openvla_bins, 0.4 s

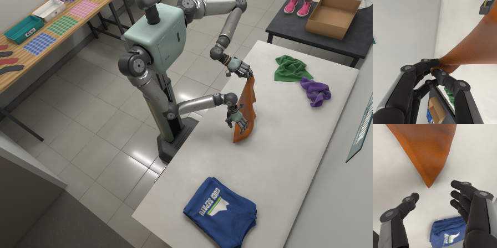R 316 22 1517, 28 69 67, 78 24 -58, 66, tips 0 -43 145, 23 41 146, 0 41 147, -23 40 146. L 367 -284 1424, 84 52 16, -33 26 91, 1, tips 0 4 143, 23 1 142, 0 -15 149, -23 8 141. Base. Camera 2266, -14 -52 -84

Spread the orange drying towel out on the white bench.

128 128 128 128 128 128 132 128 128 128 128 128 128 128 128 128 128 128 128 120 128 129 129 128 126 0 128 128 128 128 128 128 128 128 128 128 128 128 135 133 128
